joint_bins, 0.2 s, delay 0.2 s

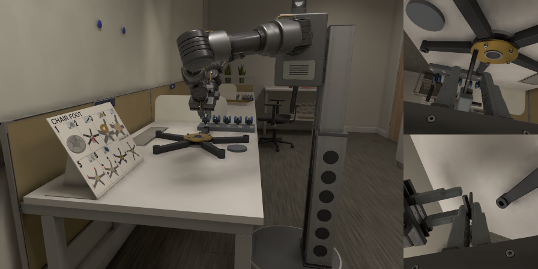R joints 87 28 -112 115 -25 -6 -12, 442 8 212, 1 71 -71, -1 -71 -71, 5. L joints 81 39 -108 116 -29 -2 69, 439 59 193, 0 -71 -71, 100 0 0, 30. Torso joints 795. Base. Camera 142 1365 429, 23 -94 -24, -97 -24 0

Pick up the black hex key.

138 122 120 125 121 131 86 0 135 143 130 131 122 141 124 69 128 128 128 128
